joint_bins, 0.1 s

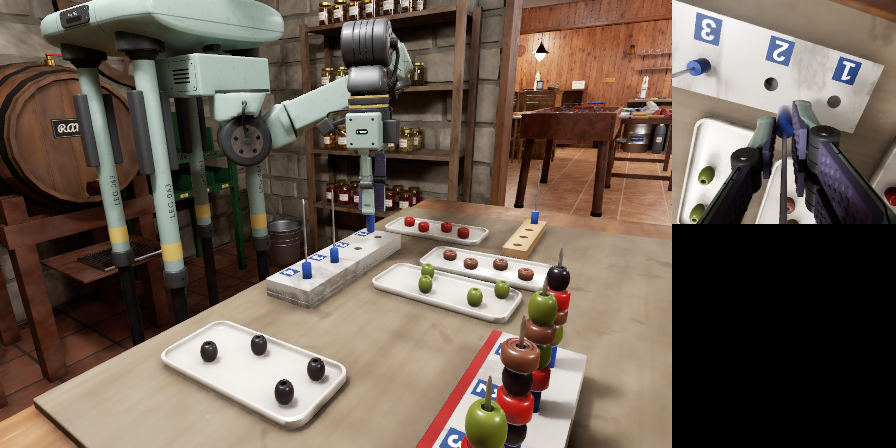R joints -55 109 74 123 66 93 93, 595 -71 119, 1 1 -100, -27 96 1, 12. Torso joints 608. Base. Camera 942 -661 291, -55 78 -29, 82 57 -3

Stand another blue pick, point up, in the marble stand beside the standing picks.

129 127 130 130 129 126 125 20 128 128 128 128
